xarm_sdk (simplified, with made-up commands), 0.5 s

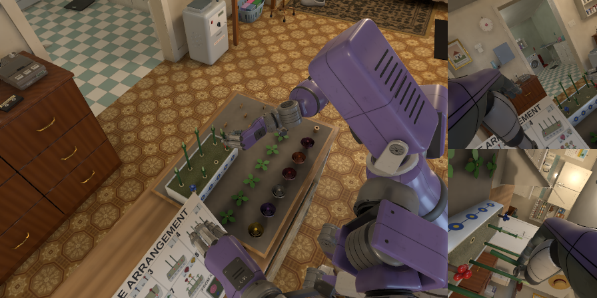R 553 -28 174, 95 14 -27, -13 99 5, 0, tips 15 38 124, 16 56 126, 7 44 70, -10 41 62. L 343 350 352, 40 -26 -88, -83 29 -47, 96, tips 15 12 123, 21 -106 124, 4 -106 125, -13 -107 122. Base. Camera 223 503 909, 33 -52 -78, -88 -46 -7
right.set_servo_cartesian([552.9, -27.7, 174.4, 168.5, 74.0, 176.4])
right.set_gripper_position(0)
right.move_thumb(15.3, 38.0, 124.1)
right.move_index(16.3, 55.8, 126.0)
right.move_middle(6.6, 43.6, 70.1)
right.move_ring(-9.9, 41.0, 62.0)
left.set_servo_cartesian([342.9, 350.0, 352.3, -151.8, -5.8, -112.5])
left.set_gripper_position(850)
left.move_thumb(15.0, 12.0, 123.1)
left.move_index(21.1, -105.7, 124.2)
left.move_middle(4.0, -106.2, 125.3)
left.move_ring(-12.5, -106.9, 121.5)
base.move(0.0, 0.0, 0.0)

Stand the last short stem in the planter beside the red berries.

right.set_servo_cartesian([575.0, 5.6, 132.1, 143.9, 82.5, 151.5])
right.move_thumb(16.0, 43.0, 122.7)
right.move_index(17.1, 50.3, 124.3)
right.move_middle(6.5, 43.5, 70.7)
left.set_servo_cartesian([343.0, 350.0, 352.2, -151.8, -5.8, -112.5])
